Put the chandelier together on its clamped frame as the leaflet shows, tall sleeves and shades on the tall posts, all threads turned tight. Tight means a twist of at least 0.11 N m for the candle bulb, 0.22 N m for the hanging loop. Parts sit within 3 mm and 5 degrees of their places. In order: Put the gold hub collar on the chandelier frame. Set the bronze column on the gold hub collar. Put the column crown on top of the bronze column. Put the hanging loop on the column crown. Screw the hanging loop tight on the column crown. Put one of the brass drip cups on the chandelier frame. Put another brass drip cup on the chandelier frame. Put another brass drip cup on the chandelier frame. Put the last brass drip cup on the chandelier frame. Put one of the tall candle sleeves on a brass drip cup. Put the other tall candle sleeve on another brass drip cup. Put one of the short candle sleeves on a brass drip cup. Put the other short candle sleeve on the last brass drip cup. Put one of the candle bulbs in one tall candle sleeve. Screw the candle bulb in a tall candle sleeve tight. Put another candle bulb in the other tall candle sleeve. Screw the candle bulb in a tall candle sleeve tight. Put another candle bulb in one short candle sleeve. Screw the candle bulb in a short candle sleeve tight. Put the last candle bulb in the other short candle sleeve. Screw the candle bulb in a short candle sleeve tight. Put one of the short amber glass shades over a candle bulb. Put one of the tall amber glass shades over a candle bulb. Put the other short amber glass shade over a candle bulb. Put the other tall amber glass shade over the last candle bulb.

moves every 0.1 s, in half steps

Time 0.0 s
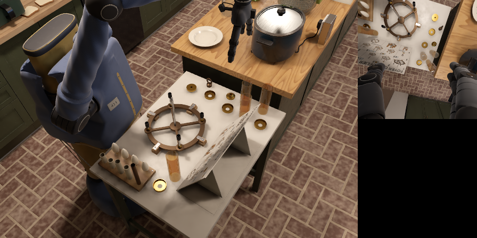C550 R550694506499600500543500590152t500408677i515590678m485590678e435628483

R498498502
B498502500
B492509499
B485518498
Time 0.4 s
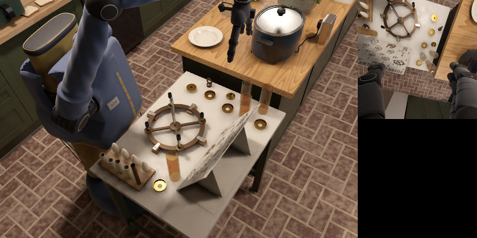C550 R549694507499600501543500590152t500408677i515590678m485590678e435628485

B477527497
B470534496
B465541495
B460546495
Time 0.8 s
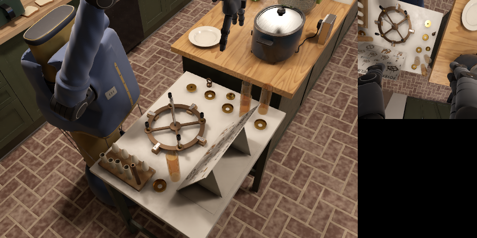C550 R544694523499600501544500590152t500408677i515590678m485590678e429628502

B458549495
B456552494
B456552494
B457550494
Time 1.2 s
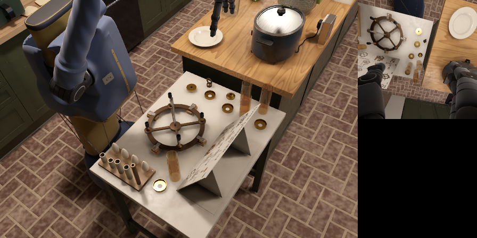C550 R537694547499600500545500589152t500408677i515590678m485590678e422628528

B459547495
B464541496
B470534496
B477527497
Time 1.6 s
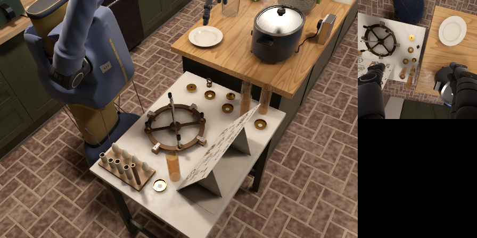C550 R531694569499600500547500588152t500408677i515590678m485590678e416628550

B485518498
B493509499
hold
hold
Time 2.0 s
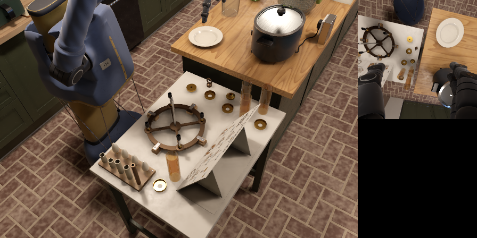C550 R530695572499600500547500588152t500408677i515590678m485590678e414628556

hold
hold
hold
hold
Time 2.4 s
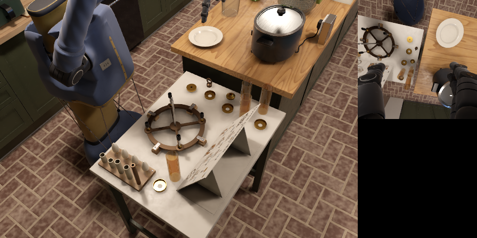C550 R529694573499600500547500588152t500408677i515590678m485590678e414628556

hold
hold
hold
hold
Re507496489
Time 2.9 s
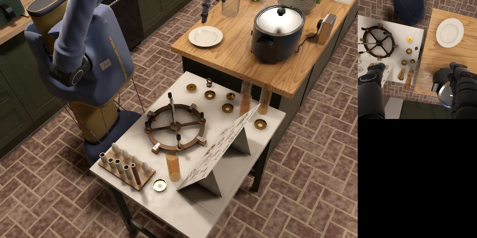C550 R530694573499600501547500588152t500408677i515590678m485590678e414628556

hold
Re510490479
R498500502e510490477
Re510486475
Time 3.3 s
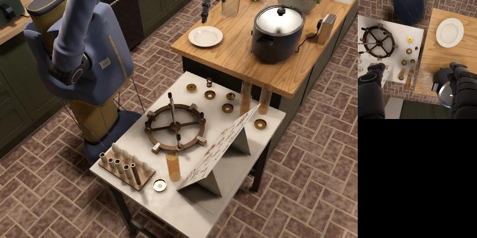C550 R530694572499600500547500588152t500408677i515590678m485590678e415626552

Re512488475
Re512486473
Re514484469
R498498502e514482469
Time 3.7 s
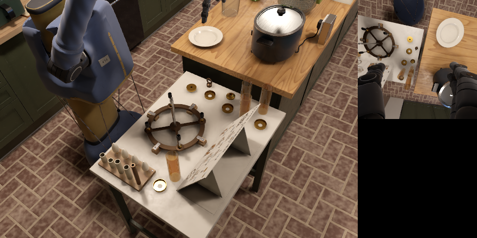C550 R530694573499600500547500588152t500408677i515590678m485590678e417622546

Re516482467
Re515480465
Re515480465
Re517478465
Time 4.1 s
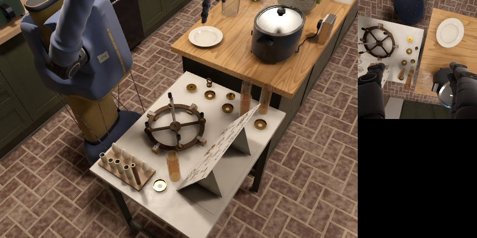C550 R529694573499600500547500588152t500408677i515590678m485590678e419617539

Re519478464
Re517476465
R500500502e519478464
Re519478464
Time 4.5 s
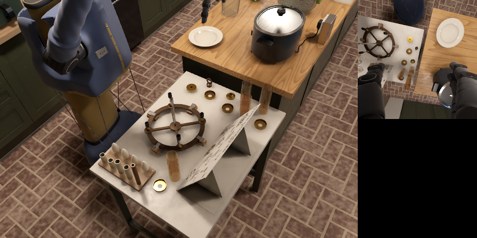C550 R529695573499600500547500588152t500408677i515590678m485590678e422612532

Re519476464
Re520476466
Re520476468
Re522478470
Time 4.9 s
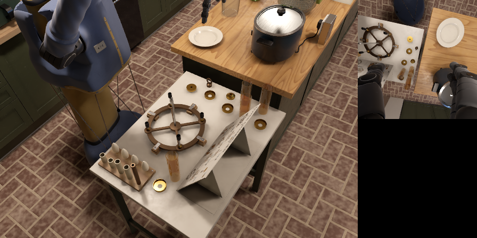C550 R530695572499600500547500588152t500408677i515590678m485590678e425606525

Re520478472
Re520478474
Re520478474
Re520478476
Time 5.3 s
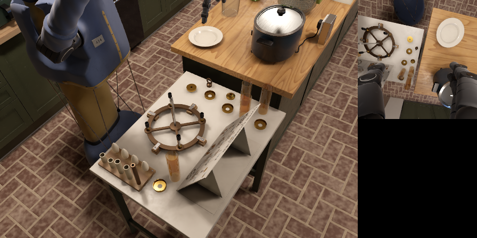C550 R529695572499600500547500588152t500408677i515590678m485590678e428601520

Re520480478
Re520480478
Re520478478
Re521478480
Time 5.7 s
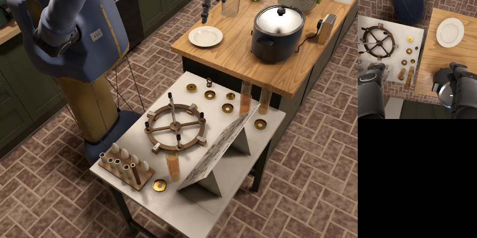C550 R529694572499600500547500588152t500408677i515590678m485590678e431596515

Re521480482
R500498504e521480484
Re521480484
Re521480484
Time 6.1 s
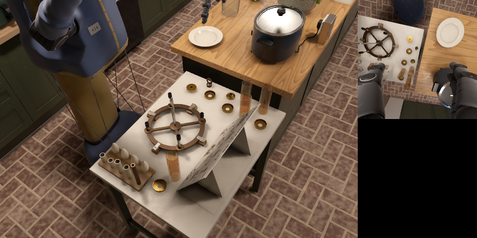C550 R530695572499600500547500588152t500408677i515590678m485590678e435591512

Re521480484
Re521480484
Re519480487
Re519482487
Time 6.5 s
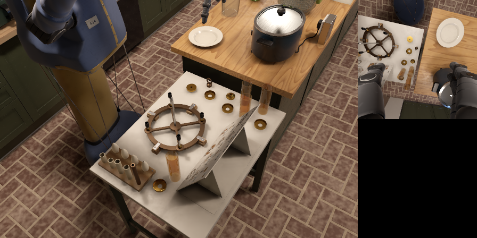C550 R529695573499600500547500588152t500408677i515590678m485590678e438586509

Re519482489
Re519482489
Re519482489
Re519482489
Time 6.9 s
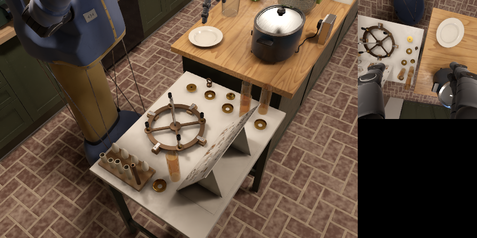C550 R529695573499600501547500588152t500408677i515590678m485590678e442581507

Re519482491
R498496502e519482491
Re519482491
Re519482493
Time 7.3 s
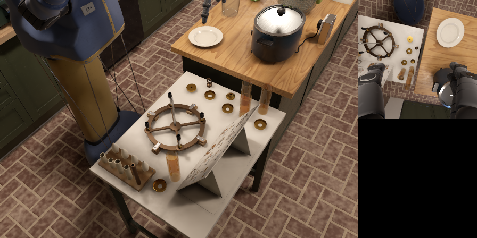C550 R529694572499600500547500588152t500408677i515590678m485590678e445577505

Re520484495
Re518486495
Re516490495
Re514492495
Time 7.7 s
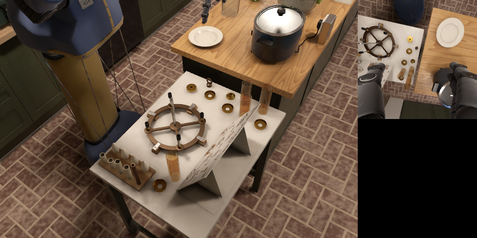C550 R529694572499600500547500588152t500408677i515590678m485590678e448573504

Re512492497
Re512492499
R500496504e512494499
Re510496497
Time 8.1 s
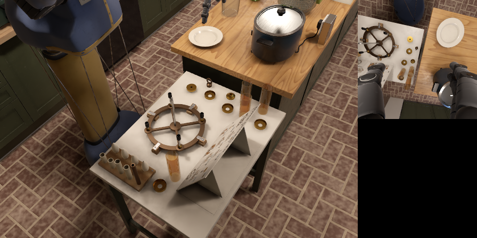C550 R529694572499600501547500588152t500408677i515590678m485590678e450570503

Re510498497
hold
Re506498500
hold
